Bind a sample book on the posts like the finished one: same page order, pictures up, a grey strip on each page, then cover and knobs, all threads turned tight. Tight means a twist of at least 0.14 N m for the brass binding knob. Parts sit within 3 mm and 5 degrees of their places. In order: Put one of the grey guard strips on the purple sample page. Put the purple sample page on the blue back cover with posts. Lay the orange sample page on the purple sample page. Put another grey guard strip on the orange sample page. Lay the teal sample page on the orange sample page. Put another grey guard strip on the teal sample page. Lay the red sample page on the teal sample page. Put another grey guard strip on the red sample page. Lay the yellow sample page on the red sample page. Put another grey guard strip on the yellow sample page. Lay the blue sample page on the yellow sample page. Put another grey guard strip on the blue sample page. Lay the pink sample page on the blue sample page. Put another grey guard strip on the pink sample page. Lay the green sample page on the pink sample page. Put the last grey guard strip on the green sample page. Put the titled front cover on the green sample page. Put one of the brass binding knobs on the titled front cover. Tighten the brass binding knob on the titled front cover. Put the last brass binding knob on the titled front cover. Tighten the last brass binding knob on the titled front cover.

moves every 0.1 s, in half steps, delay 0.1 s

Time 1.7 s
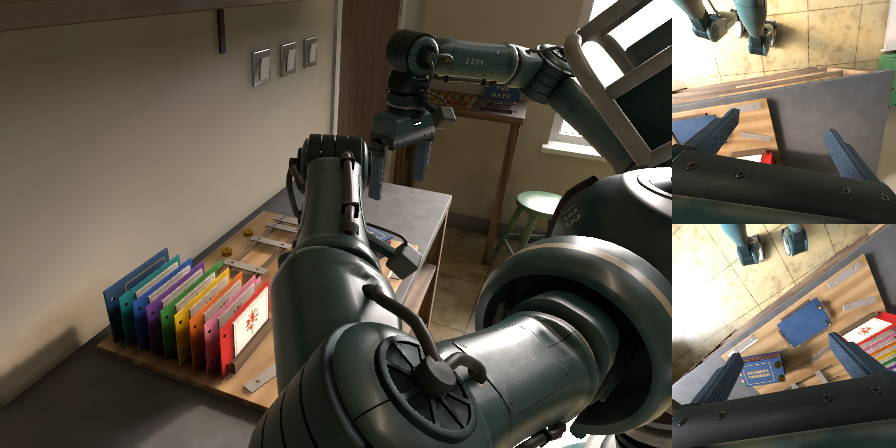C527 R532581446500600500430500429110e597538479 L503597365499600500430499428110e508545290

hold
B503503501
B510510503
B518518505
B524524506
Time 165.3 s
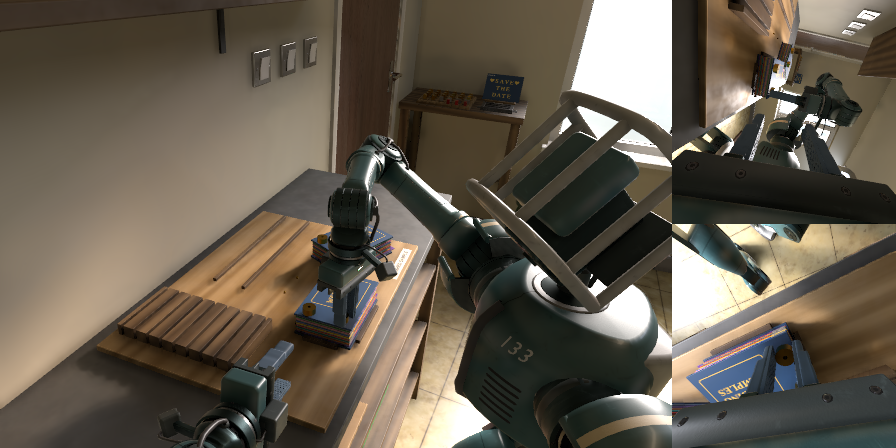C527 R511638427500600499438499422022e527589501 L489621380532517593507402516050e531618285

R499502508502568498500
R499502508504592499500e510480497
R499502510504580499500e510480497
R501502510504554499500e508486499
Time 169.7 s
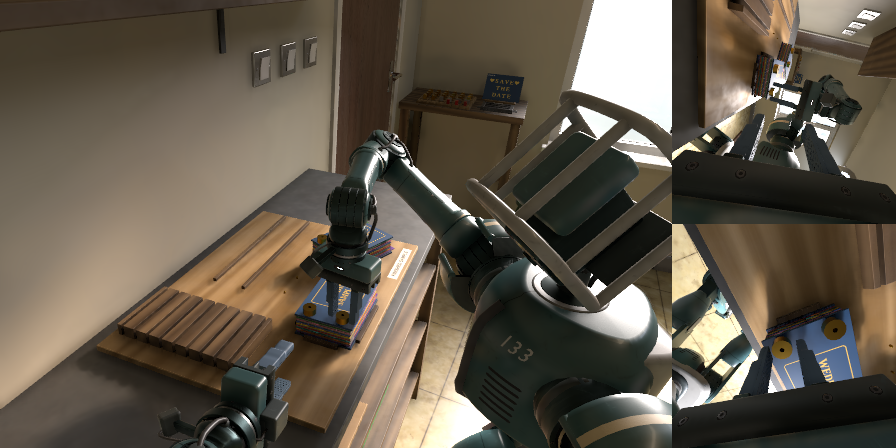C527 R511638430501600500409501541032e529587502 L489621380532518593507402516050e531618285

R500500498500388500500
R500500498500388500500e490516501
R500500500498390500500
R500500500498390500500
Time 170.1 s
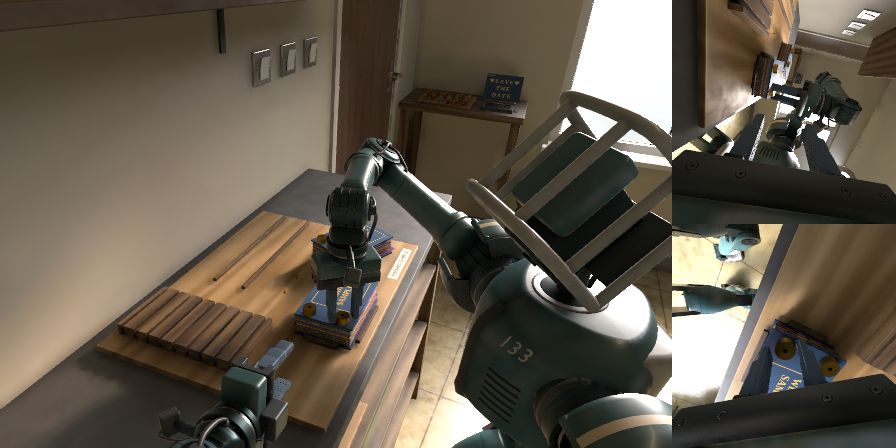C527 R511638429501600500413500451032e526593502 L489621380532518593507402516050e531618285

R500500500500390500500e490518499
R500500498500388500500
R500500498500388500500
R500500500500388500500e490516499
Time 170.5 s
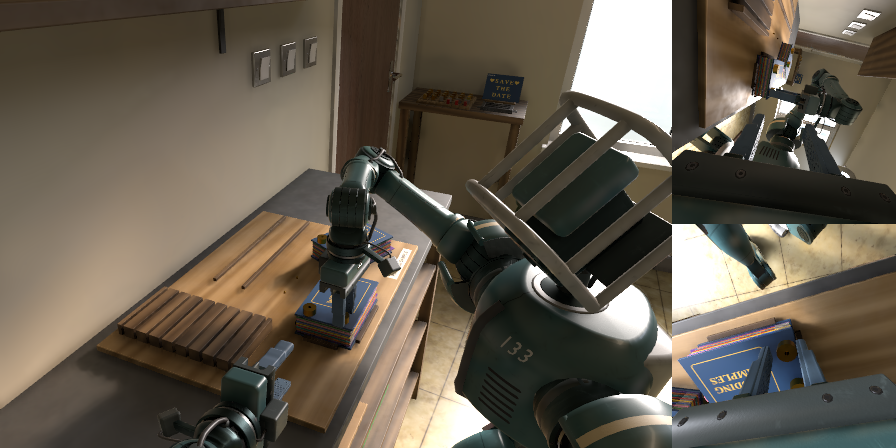C527 R511638429501600500478500402032e523597501 L489621380532518593507402516050e531618285

R500500500500390500500
R500500500500388502500
R500502498498388500500e492518499
R502500498500404500485
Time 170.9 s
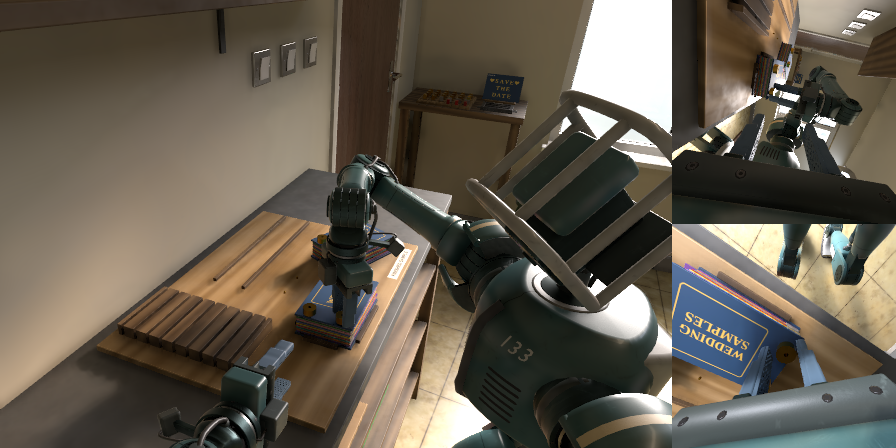C527 R511639429500600500549500413032e522600501 L488621380532518593507402516050e531618285

R500500500500482500500
R500500500500566500500
R500500500500604500500e510480503
R500500502500612500500
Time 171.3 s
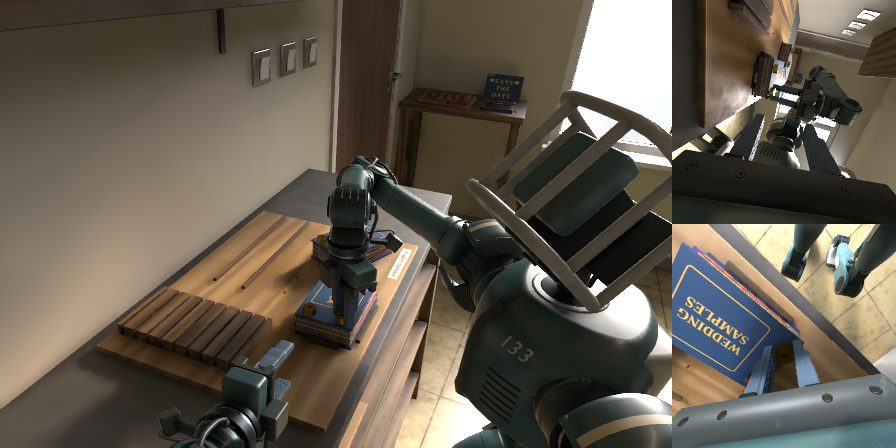C527 R511638429500600500545500411024e521601501 L489621380532518593507402516050e531618285

R497500504502614498492
R499502504502614498500e512478502
R499502504502612500500
R499500506502612500500
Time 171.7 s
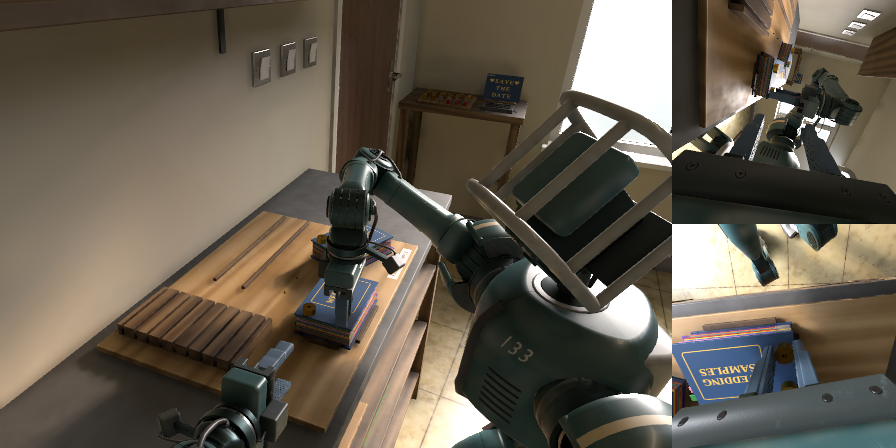C527 R511638428500600500454500411024e524595501 L489621380532517593507402516050e531618285

R499502506502612498500e514478504
R501502508502614498500
R501502508502614498500
R503502510502614498500
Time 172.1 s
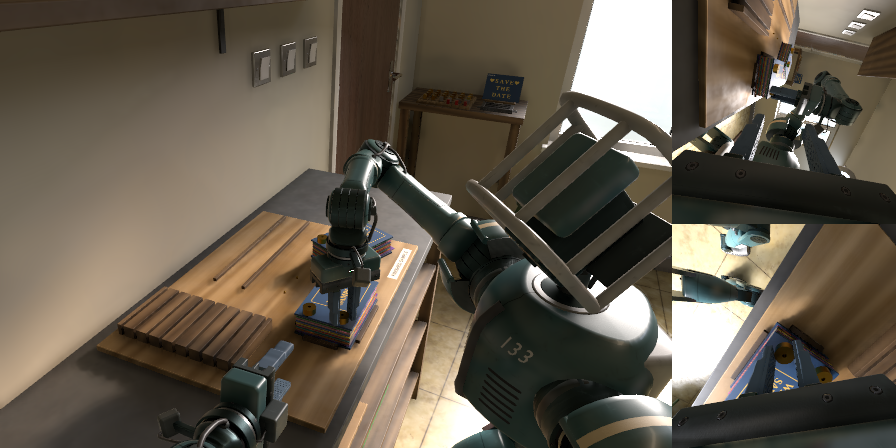C527 R511638428500600499407500464024e526592501 L488621379532517593507402516050e531618285

R503502510504614499500e514476500
R505502511505614497500e514472498
R505502509503612496500e514474498
R503502505502612498500e514476498
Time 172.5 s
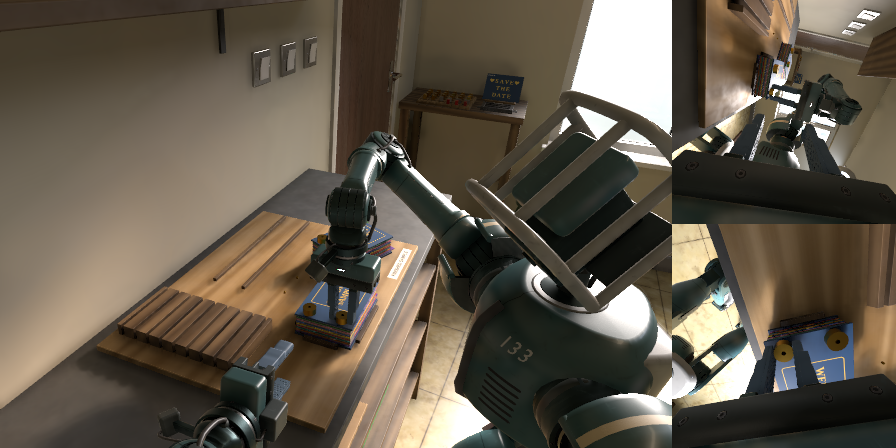C527 R510639428500600499411501546023e528588501 L488621380532517593507402516050e531618285

R503502507502612498500
R503502507502612498500
R503502507502612498500e515474494
R503500507503614496500
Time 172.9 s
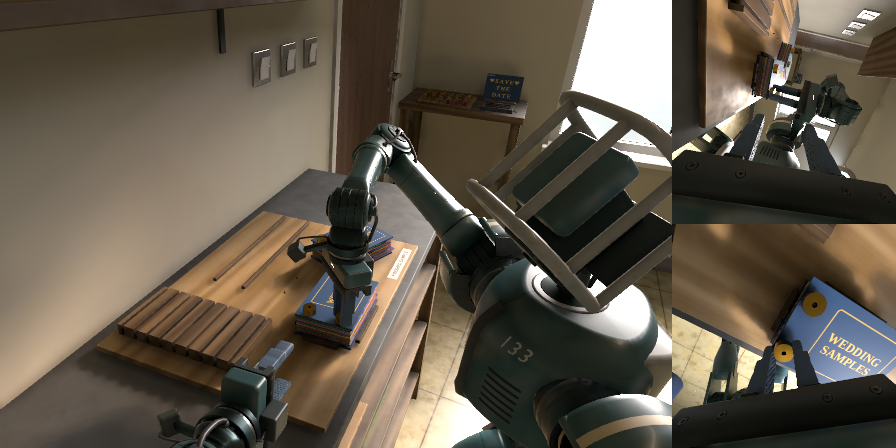C527 R511639428499600499484501599022e532582500 L488621380532517593507402516050e531618285

R503502507503612496500
R501502506502612498500e517474492
R501502506502612498500
R501502506502614498500
